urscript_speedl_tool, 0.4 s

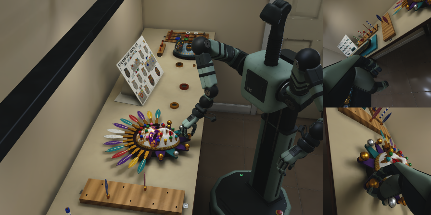R 124 1185 1374, 0 100 -1, -92 -1 -40, 17, tips 12 23 104, 21 52 106, 5 53 105, -8 35 47. L 471 1010 963, 0 100 0, 95 0 33, 27, tips 13 -20 104, 18 -58 105, 3 -59 105, -10 -59 102. Base. Camera 1249, -1 59 81, 100 1 0

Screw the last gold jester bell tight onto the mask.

speedl(in_tool([-0.002, 0.000, 0.000, 0.00, 0.01, 1.97]), a=5) # right
rq_move(246) # right
set_thumb([0.000, 0.000, 0.000]) # right
set_index([-0.001, -0.002, -0.002]) # right
set_middle([0.000, 0.000, 0.000]) # right
set_ring([0.000, 0.000, 0.000]) # right
speedl(in_tool([0.000, 0.000, 0.000, 0.00, 0.00, 0.00]), a=5) # left
rq_move(172) # left
set_thumb([0.000, 0.000, 0.000]) # left
set_index([0.000, 0.000, 0.000]) # left
set_middle([0.000, 0.000, 0.000]) # left
set_ring([0.000, 0.000, 0.000]) # left
set_base([0.000, 0.000, -0.002])
